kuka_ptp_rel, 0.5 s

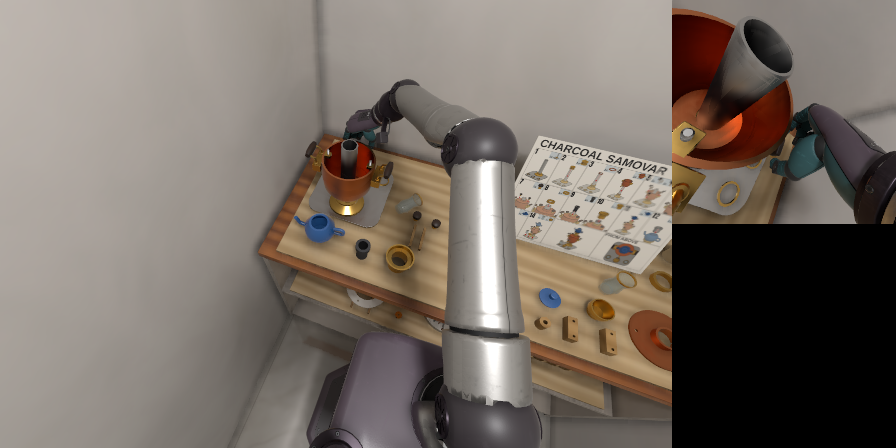R joints -17 69 14 46 24 48 -88, 674 353 171, 15 -3 -99, -2 100 -3, 27, tips 15 18 124, 15 76 126, 6 44 73, -10 40 63, -21 39 58. Torso joints 748. Base. Camera 7 179 857, 48 18 -86, 35 -94 0

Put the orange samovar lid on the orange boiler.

PTP_REL {A1 -0.09, A2 -1.74, A3 -0.13, A4 0.15, A5 -0.32, A6 1.28, A7 1.14}
SET_ring({ring_x 0.0, ring_y 0.0, ring_z 1.3})
